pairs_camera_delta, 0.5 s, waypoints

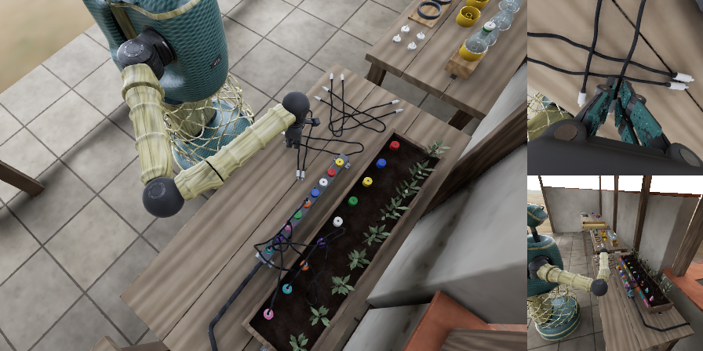R 113 -125 1205, 6 40 91, -21 90 -38, 11. Camera 1100, -5 -41 -91

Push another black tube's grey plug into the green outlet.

position x=-11 y=+75 z=-126 rotation rx=-9.6 ry=+31.8 rz=+4.5 grip=-11
